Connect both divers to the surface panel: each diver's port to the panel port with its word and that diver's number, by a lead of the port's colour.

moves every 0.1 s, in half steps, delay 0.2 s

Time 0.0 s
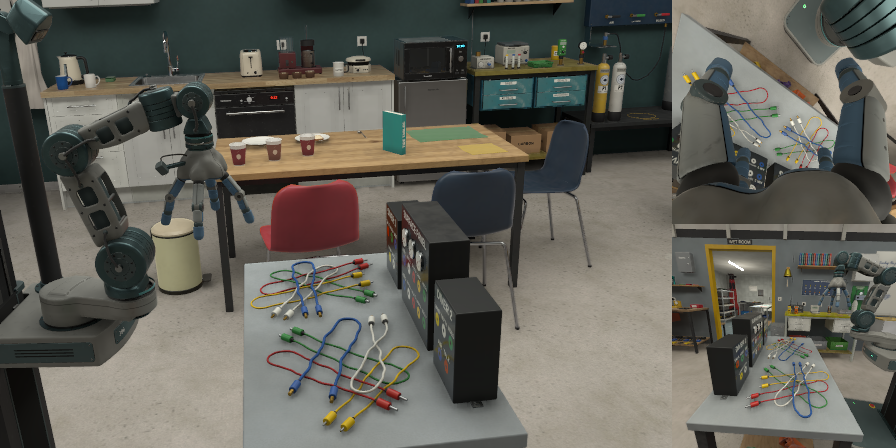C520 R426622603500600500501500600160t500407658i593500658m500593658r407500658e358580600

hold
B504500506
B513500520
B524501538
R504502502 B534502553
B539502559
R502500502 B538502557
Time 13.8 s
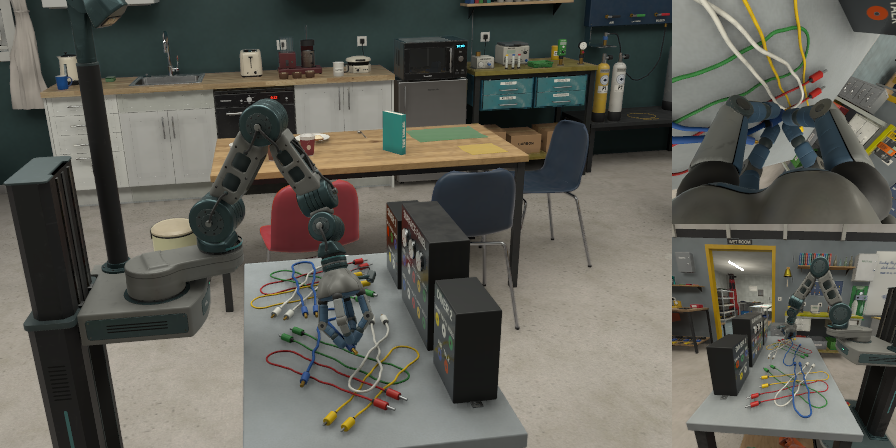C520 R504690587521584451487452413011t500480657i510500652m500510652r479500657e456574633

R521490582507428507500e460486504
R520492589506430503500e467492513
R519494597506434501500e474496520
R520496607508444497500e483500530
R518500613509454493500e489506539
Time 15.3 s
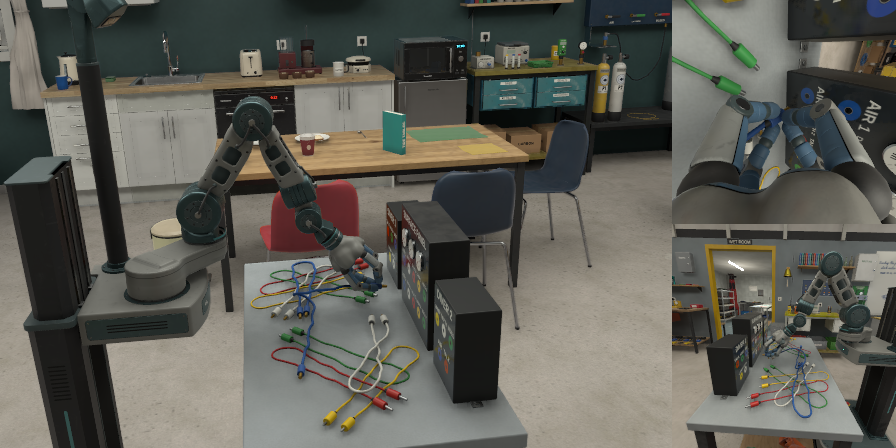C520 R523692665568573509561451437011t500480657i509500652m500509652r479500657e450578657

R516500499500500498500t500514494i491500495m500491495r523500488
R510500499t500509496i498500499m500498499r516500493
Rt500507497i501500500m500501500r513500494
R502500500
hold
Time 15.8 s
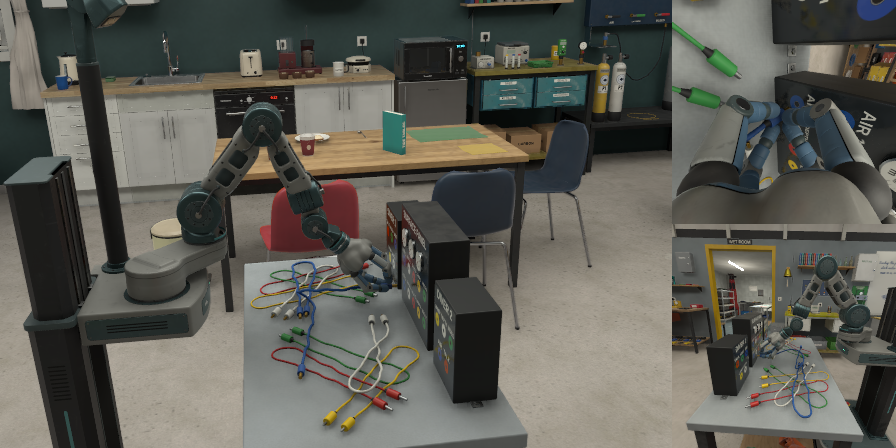C520 R529693667571570509558449436012t500479657i510500653m500510653r479500658e454581658

Ri498500499m500498499
hold
hold
R510502505501508492500t500511494i493500496m500493496r519500490
R521504508501514486500t500514493i489500494m500489494r523500488
R519504510501510490500t500516492i487500492m500487492r526500485
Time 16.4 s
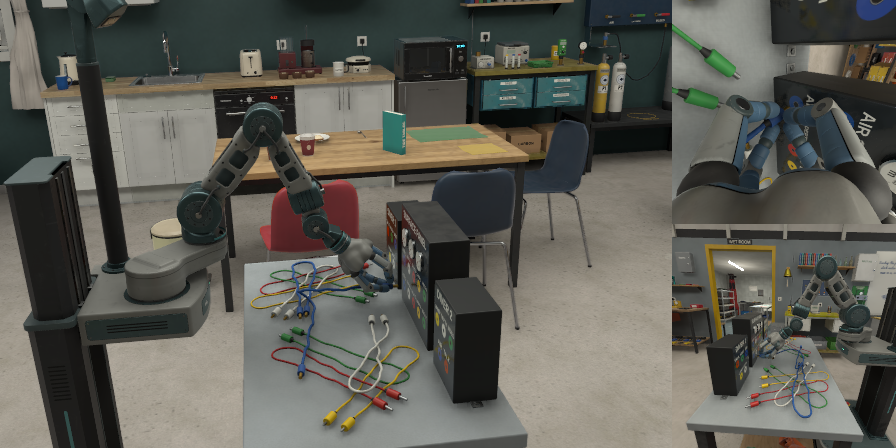C520 R529693667572569509557449436014t500479657i511500653m500511653r478500658e454581658

R514500505t500518491i484500490m500484490r530500482
R512498499500502500500t500517491i486500491m500485491r529500483
R510500499t500513494i491500495m500491495r523500488
R510498503498500504500
R510496501499500506500
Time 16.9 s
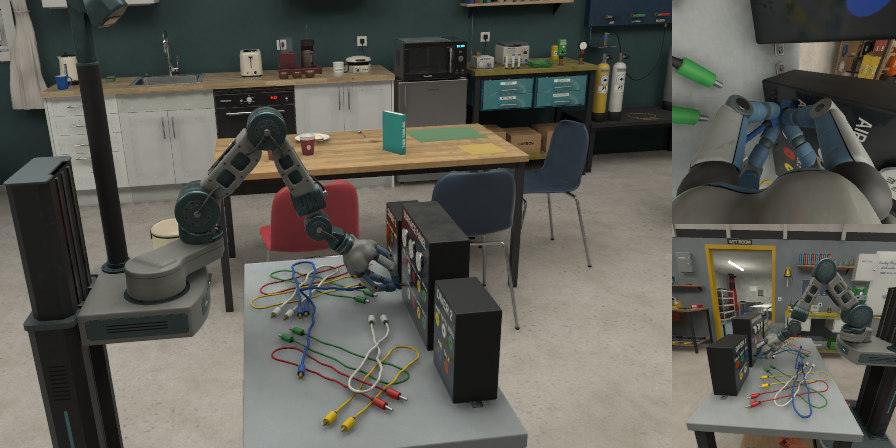C520 R534693668576565505551446432010t500480657i509500652m500509652r479500657e455585662

Rt500515493i489500493m500489493r525500486
Rt500518491i484500490m500484490r530500482
Rt500521489i481500487m500481487r534500479
Rt500523487i477500483m500477483r537500475
R506500501t500528482i471500476m500471476r544500466
R512498501500498500500t500530481i469500473m500469473r546500463
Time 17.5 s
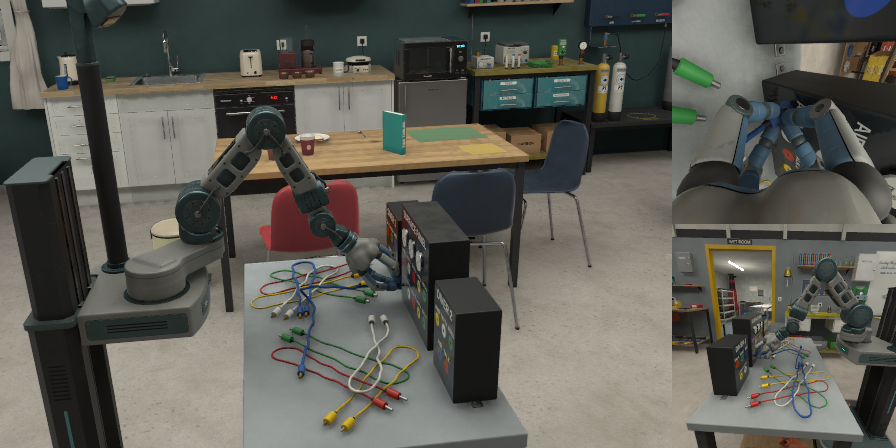C520 R535693668573568504552448433010t500480657i509500652m500509652r479500657e455584662

R518498500500496502500t500530481i469500473m500469473
R516500501502500496500r546500462
R510502503501506490500t500523487i476500481m500475481r537500474
R506500503501504494500t500508496i491500494m500491494r514500493
R502498502500500502500t500499500i501500500m500501500r499500500
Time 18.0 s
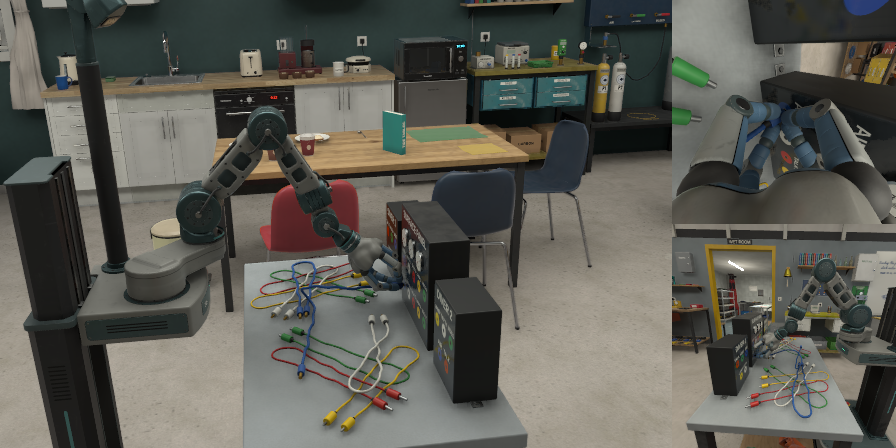C520 R536693669573568505553448433008t500481656i508500652m500508652r480500657e456585662

R502498500500498502500t500497500i503500500m500503500r497500500
Rt500496500i503500500m500503500r497500500
R500500500
R498494498
R494484499500498500500
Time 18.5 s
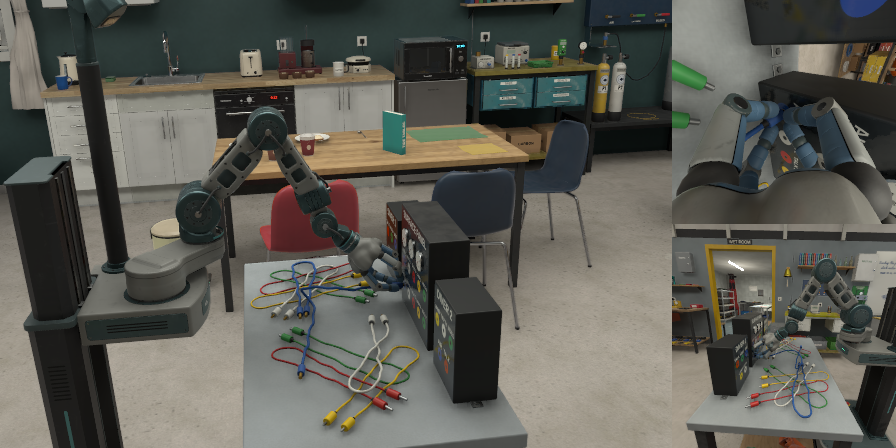C520 R536693669574567505552447433015t500478656i512500653m500512653r476500658e456585662

R490478499t500502501i505500505m500505505
R478480496500496498500
R463488493502494496500t500503501r501500500
R457506492501492494500t500504501i499500502m500499502
R461522493502492496500t500505500i496500501m500496501
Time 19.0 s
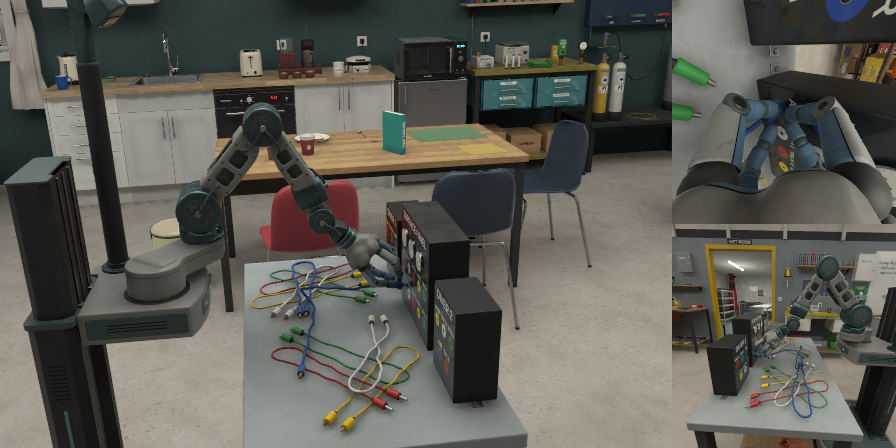C520 R534689669574567506553447434020t500477657i516500656m500516656r474500658e452582661

R474536496500496498500t500505500m500495500
R488542497t500506500i495500500m500495500
R498536500t500505500i494500500m500494500
R504524502t500505500i494500500m500495500
R506512501t500506500i494500500m500494500
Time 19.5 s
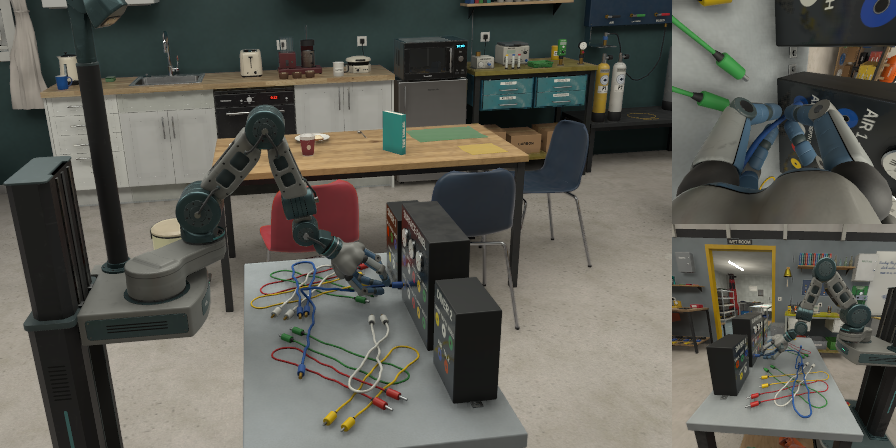C520 R526695667576564510554446436011t500483658i514500658m500513658r475500658e456584658

R508508501t500506500i493500499m500500499
R512508501t500507499i492500499m500500499
R514506503t500503499i491500498
R518504502t500515491i478500486m500478489r520500491
R524502502t500527481i462500469m500461473r537500477
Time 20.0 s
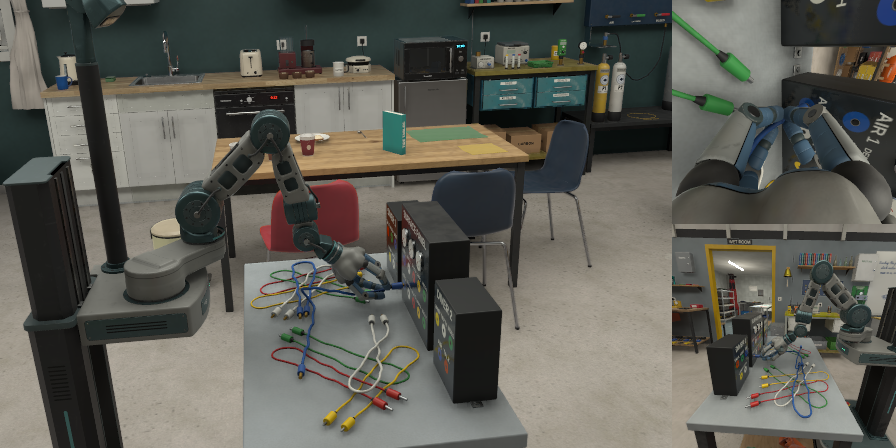C520 R526698667576564510554446436004t500488659i510500660m500512658r475500658e458586659

R530502501500496500500t500535473i453500453m500451457r545500465
R536498499500492500500r540500468
R540500496500486500500i453500454
R540500495500486500500
R538498497502498498500i453500455
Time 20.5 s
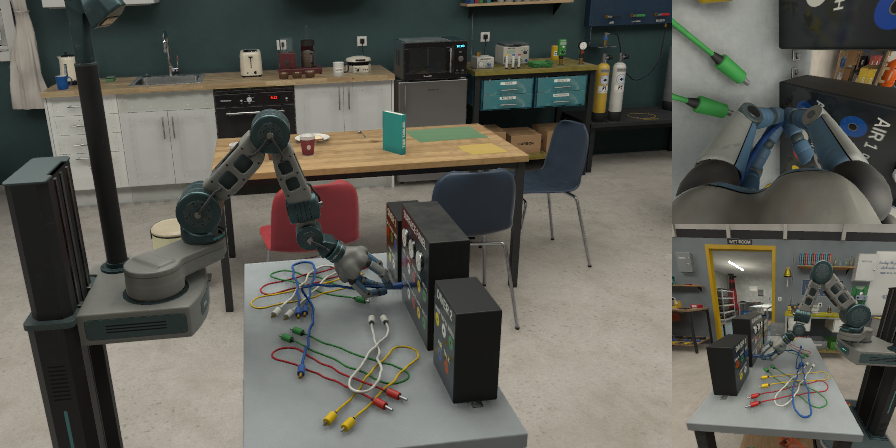C520 R528697668575565512556446437000t500490657i508500659m500510658r484500654e459586657

R540498501502512496500r538500470
R538498503500526496500
R539498505499530494500
R540500501499518494500
R540502497499500494500
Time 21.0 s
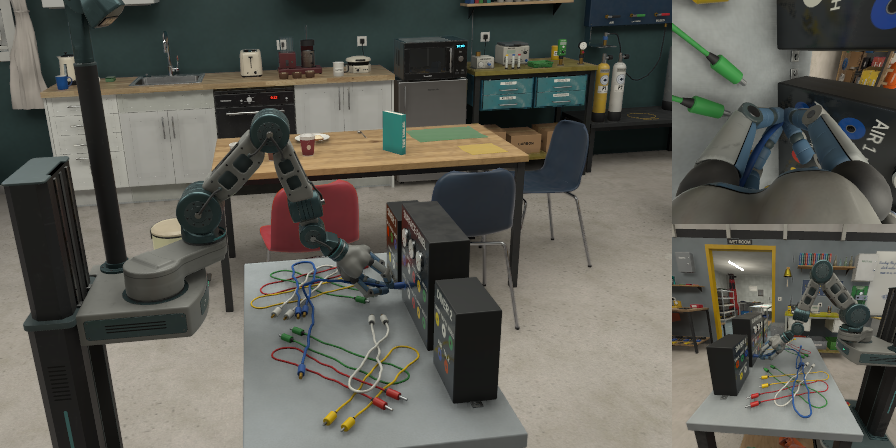C520 R529697668574566512557447437000t500490657i508500659m500509657r484500654e458586659

R538502493502490496500
R533502491502488496500
R534502493500492496500
hold
R534502497
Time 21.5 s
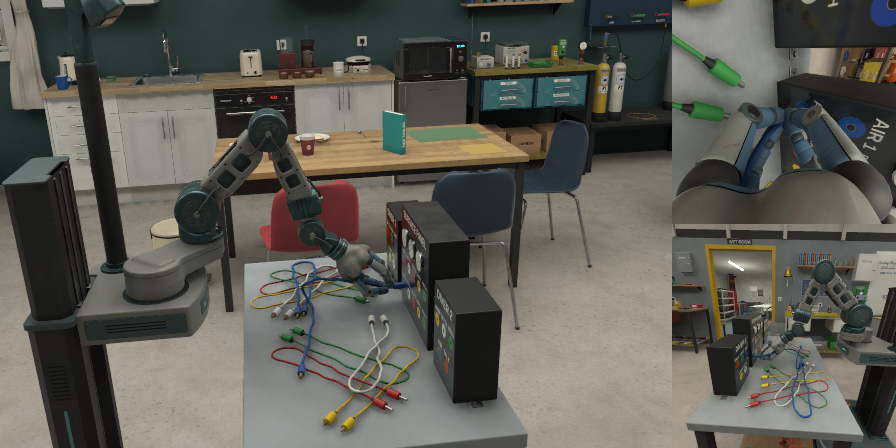C520 R529697669575566508554447434000t500490657i508500659m500509657r484500654e458586660

hold
R532502497
R522500494
R511500493
R507502493
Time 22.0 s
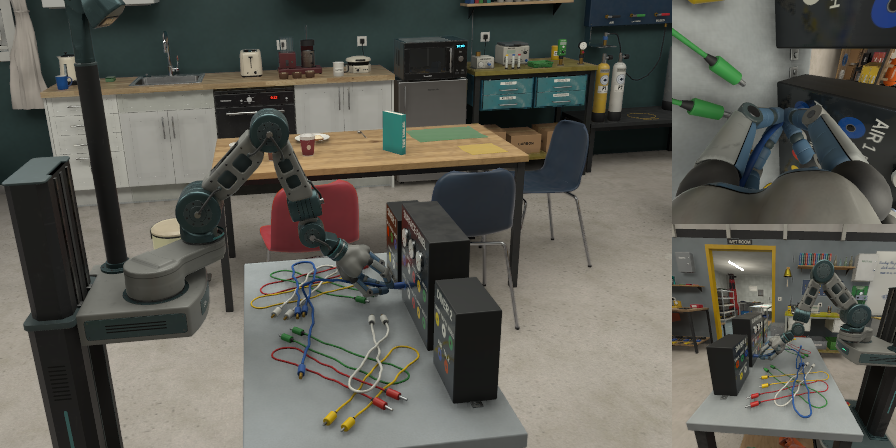C520 R529697668575566510555447436000t500490657i508500659m500509657r484500654e458586659

hold
R520502494
R530498495
R536494495
R540492494500498498500
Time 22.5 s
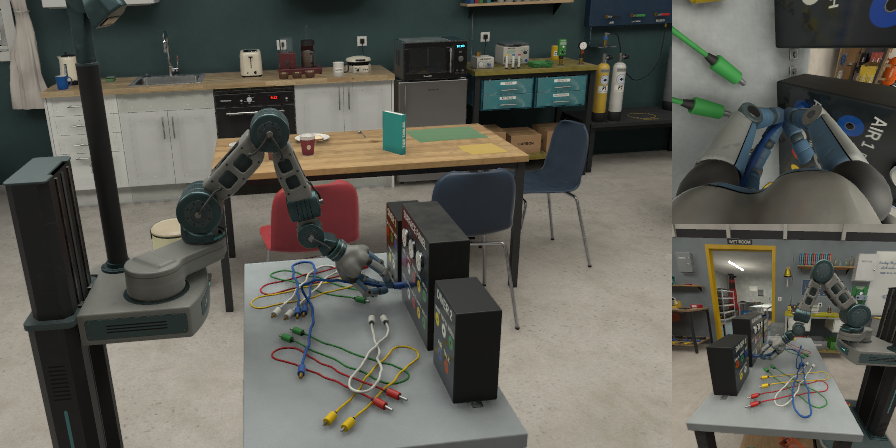C520 R529696668575565510555446436000t500490657i508500659m500509657r484500654e458585659

R539496492502484496500
R537500491501470494500
R533506489501476494500
R528510494500494496500
R532512499500516496500
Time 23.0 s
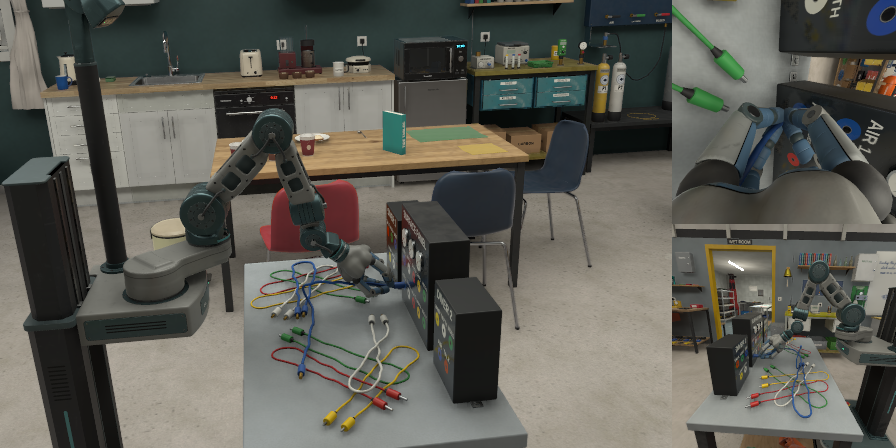C520 R529696668573566520564447444000t500490657i508500659m500509657r484500654e462585651

R536510503500534498500
R537504505500542498500
R537498507498542496500
R532494501500528496500
R530492497500510496500
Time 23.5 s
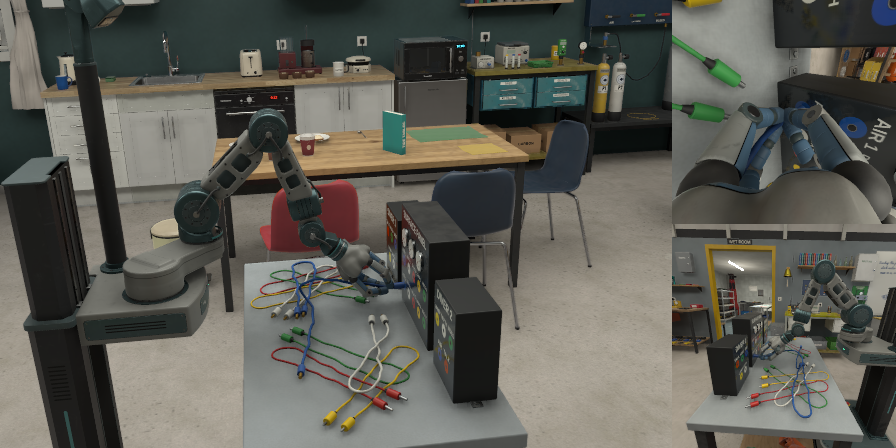C520 R529697669575566505551447432000t500490657i508500658m500509657r484500654e458586661

R533496491500486496500
R537498491500472496500
R537500491502478496500
R534502493501490494500
hold
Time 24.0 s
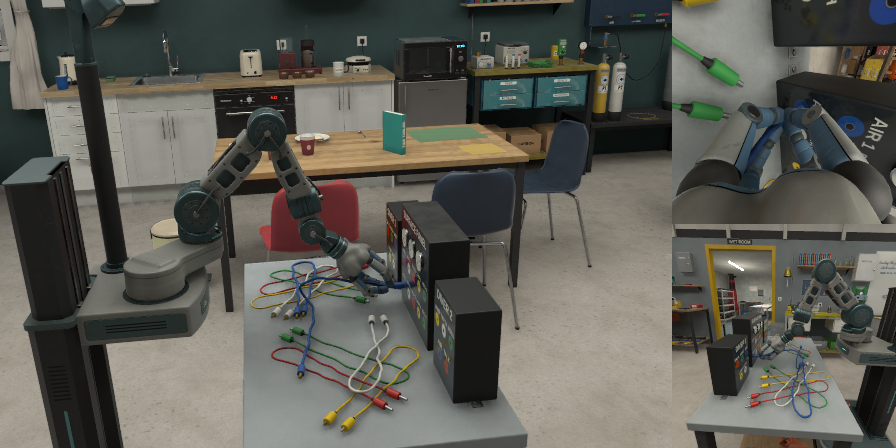C520 R529696668574566508554447435000t500490657i508500658m500509657r484500654e456586662

hold
hold
R516500499t500532476i454500456m500455459
R502500500t500522484i466500471m500467473r528500481
Rt500500495i495500491m500494492r507500496
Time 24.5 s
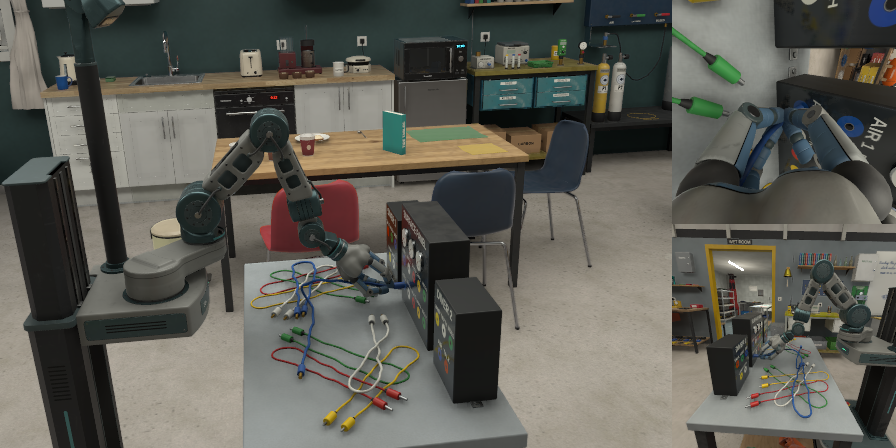C520 R529696668575565510555447436000t500490657i508500658m500509657r484500654e458585659

Rt500484500i517500499m500516500r490500503
R504500498t500481501i521500500m500520501r488500505
R496496496t500482502i518500502m500522503r486500505
R484490497t500493501i510500501m500512501r492500502
R478482496i503500500m500503500r498500500
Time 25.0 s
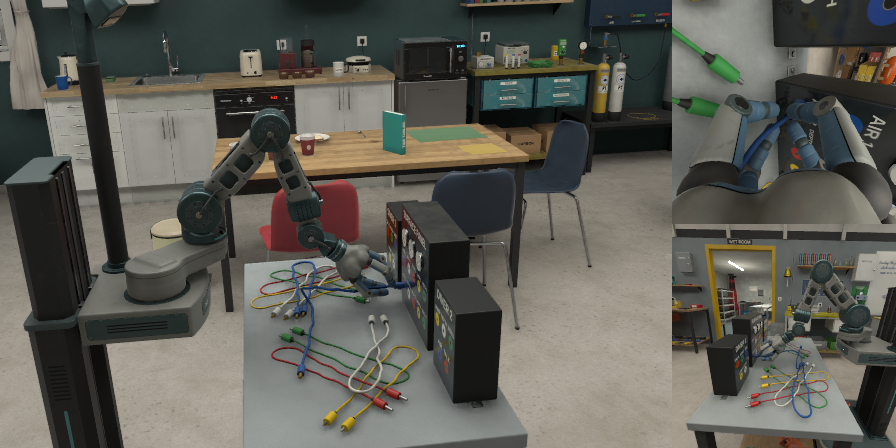C520 R529696668576564510554446436028t500475657i522500657m500523657r476500657e458585659

R477472494m500498500
R479468488t500501500
R484470477r501500500e466480479
R493478466e471484472
R499486468
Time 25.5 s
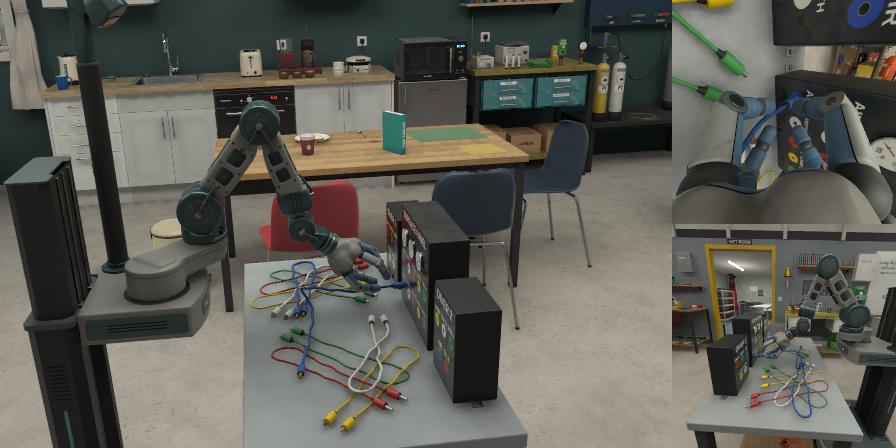C520 R523690666576564510554446436038t500472657i528500657m500528657r471500658e452580657

R504496474
R503500484
R501500494e496502496
hold
hold
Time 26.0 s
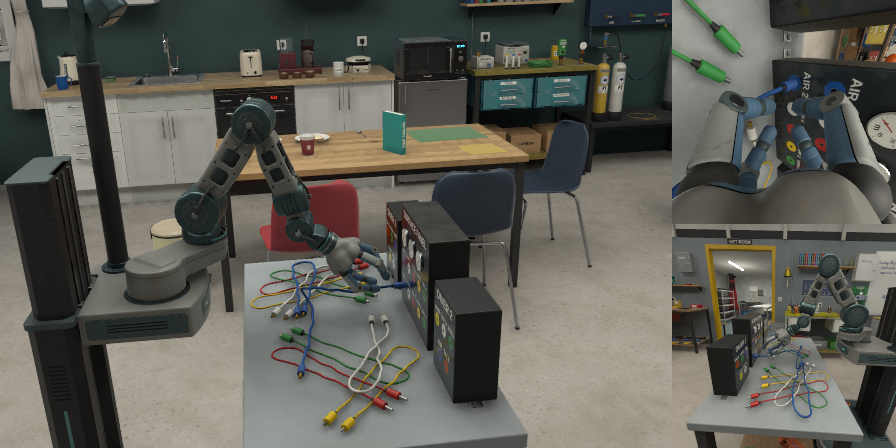C520 R523688659576564510554446436037t500472657i528500657m500528657r472500658e449578651

hold
hold
hold
R503508510
R504514518e498516518
R504518526
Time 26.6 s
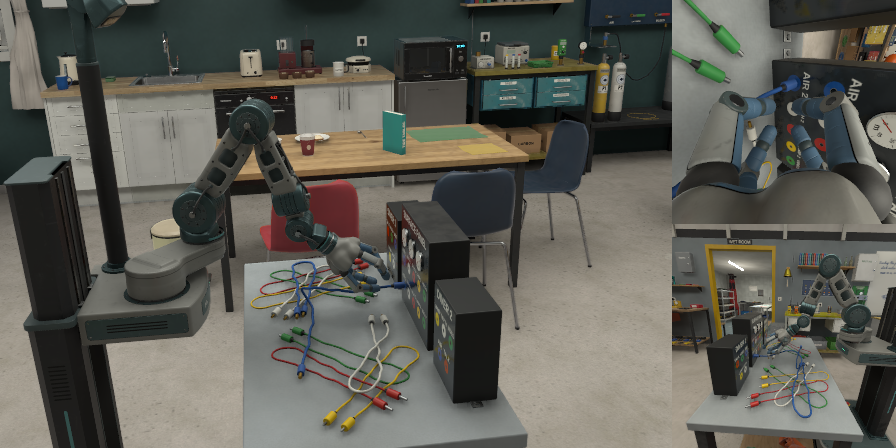C520 R523687660576564510554446436037t500472657i528500657m500528657r472500658e448578651

R502516526
R506516524
R506516522t500505500i495500500m500495500r505500500
R503514514
R502510504t500505500i495500500m500495500r505500500
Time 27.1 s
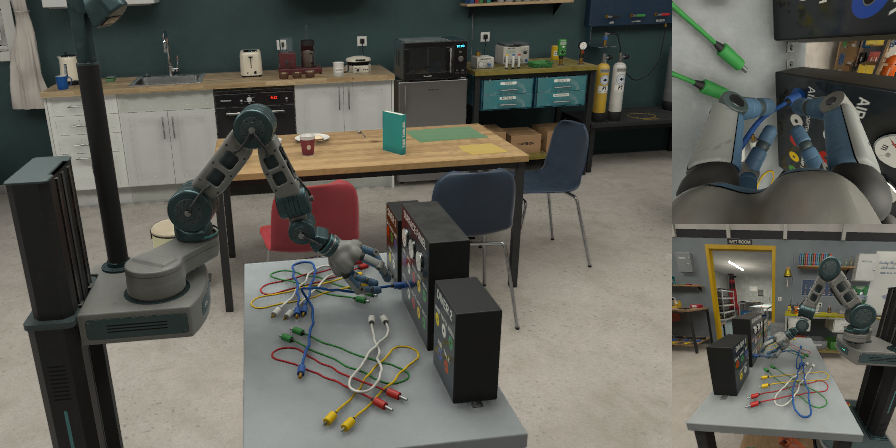C520 R524691665576564510554446436037t500472657i528500657m500528657r472500658e450582657

R502510500t500505500i495500500m500495500r506500500
R502512500t500505500i495500500m500495500r505500500
R502514500t500505500i495500500m500495500r506500500
R502514500t500505500i495500500m500495500r506500500
R504512500t500505500i495500500m500495500r506500500
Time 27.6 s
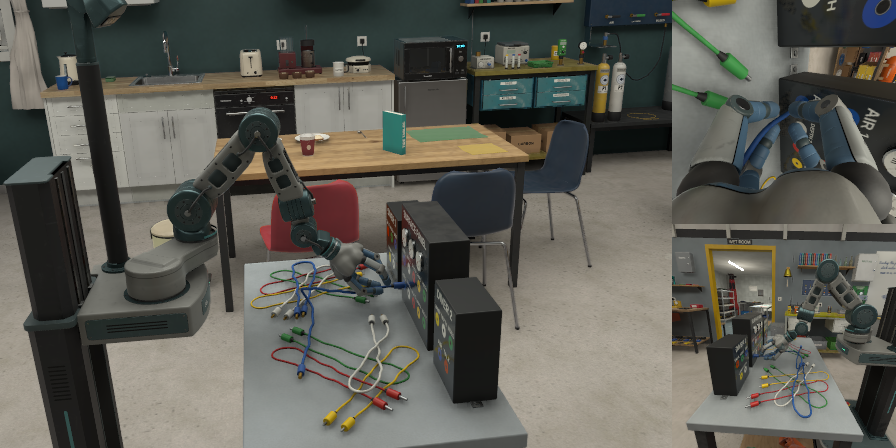C520 R525695667576564510554446436022t500479658i521500658m500521657r479500658e452585658

R504510500t500505500i495500500m500495500r506500500
R504508500t500505500i495500500m500495500r506500500
R502506502t500505500i495500500m500495500r506500500
R502506502t500506500i494500500m500495500r507500499
R506506501t500505499i493500499m500499499r503500498
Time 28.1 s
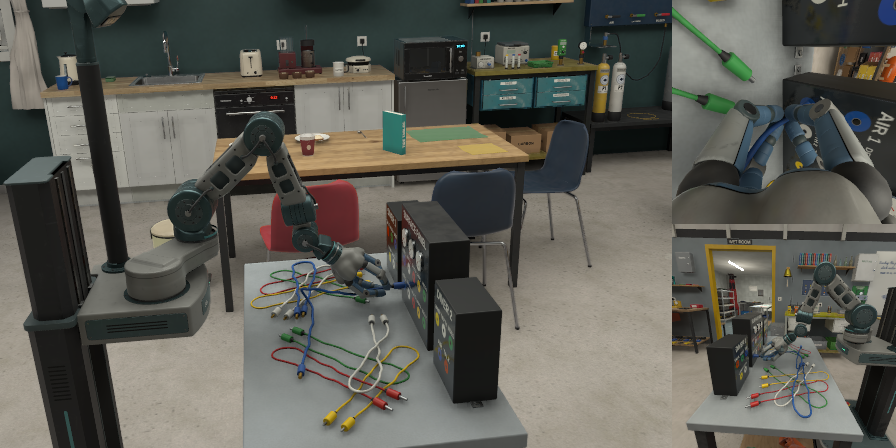C520 R526698667576564510554446436009t500487658i515500658m500515658r486500658e455587658

R508506501t500502499i492500499r503500498
R510506501t500510495i486500493m500486493r516500492
R512504501t500522486i469500478m500468480r534500478
R516504501t500533476i456500461m500455463r547500461
R520502500t500535474i453500456m500452458r549500456
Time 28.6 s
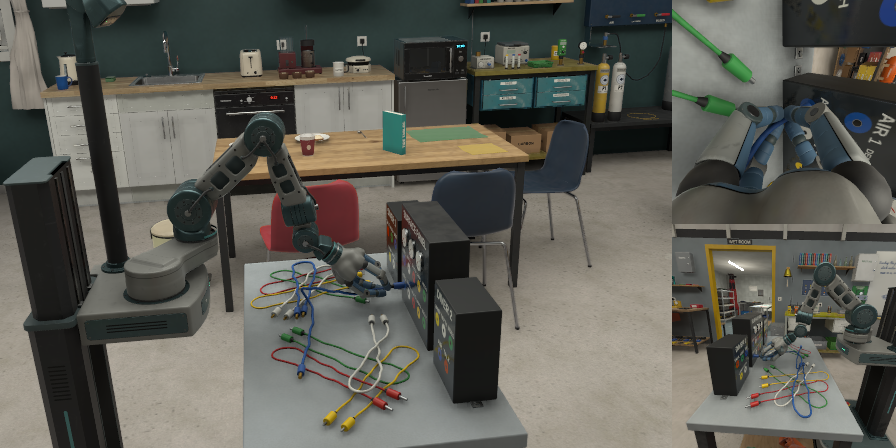C520 R526698667576564510554446436008t500488659i512500659m500515658r486500659e455588659

R526500502t500534474
R532500501500496500500
R538498501500492500500r547500457
R544498498500488500500
R548498498500486498500
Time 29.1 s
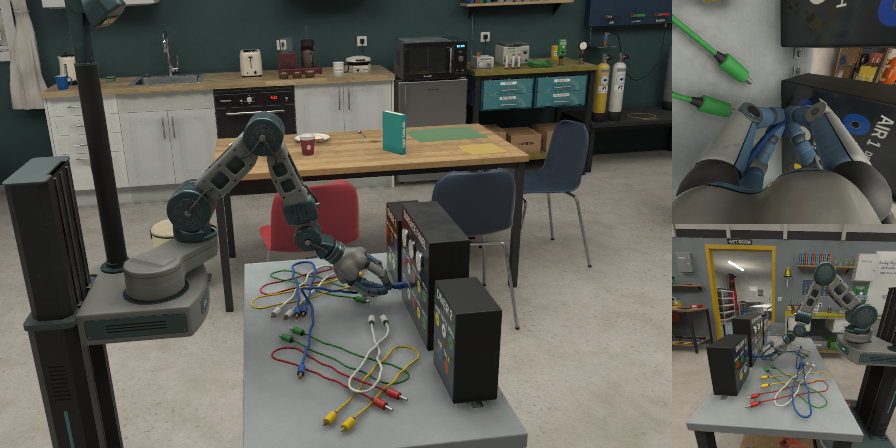C520 R527698668575565511555446436004t500490658i512500658m500513658r490500657e455588658

R548498500502496496500r546500458
R546496502502512496500r546500459
R545498506500526496500
R545500508499532494500
R545502504499518494500
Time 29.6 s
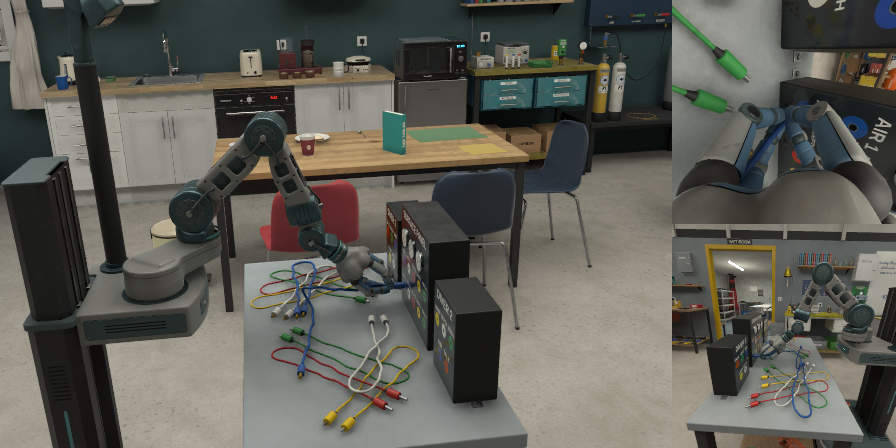C520 R528697667574566514559448438003t500491657i512500658m500513658r491500657e456587656

R544504500499500494500
R542504496501488494500
R538502495501486494500
hold
R540502498500498496500
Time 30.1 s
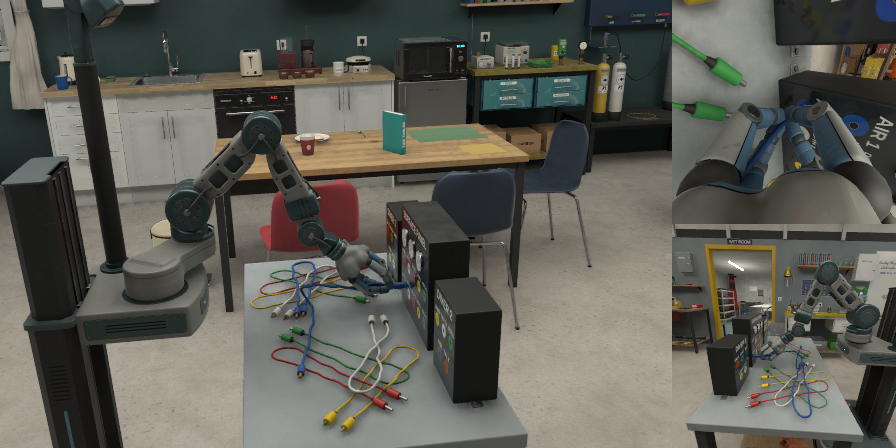C520 R528697668575566507553447434003t500491657i512500658m500513658r491500657e454588661

R540502500
R540502500
R538502501
R528500500
R518500498
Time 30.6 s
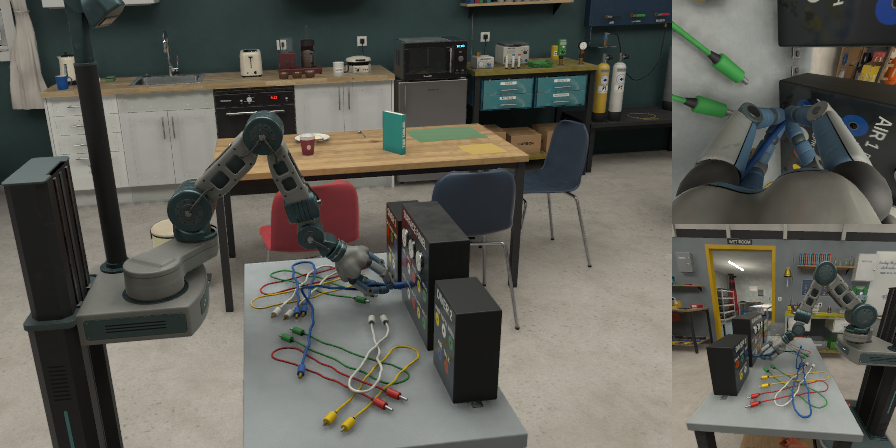C520 R528697668575566510555447436003t500491657i512500658m500513658r491500657e455587659

R516502499
hold
R528500501
R540498500
R544494500
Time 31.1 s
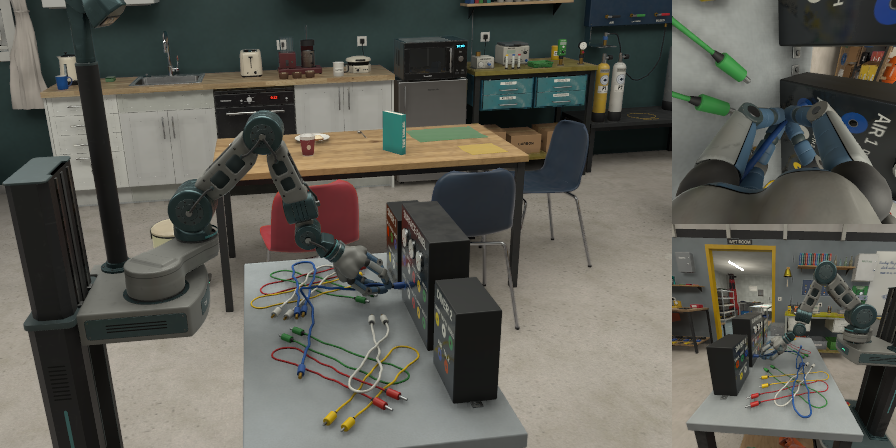C520 R527697667575565510554446436003t500491657i512500658m500513658r491500657e455587659

R548492500500498498500
R546498498502482496500
R544504494502470496500
R538506493502476496500i453500458
R532510497501492494500t500532476
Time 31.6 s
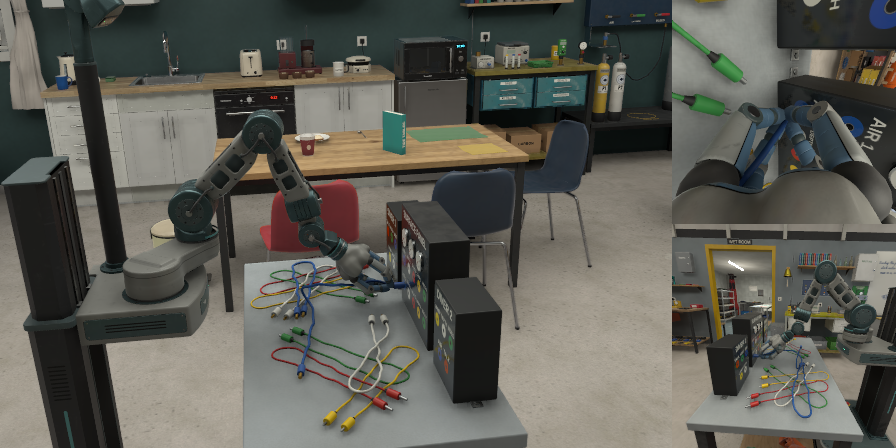C520 R528696668574566513559447439002t500491657i512500658m500512658r491500657e456586656

R537512505500516496500
R541512508500534498500
R543504510500542496500r545500458
R541498510500542496500
R537496507500528496500
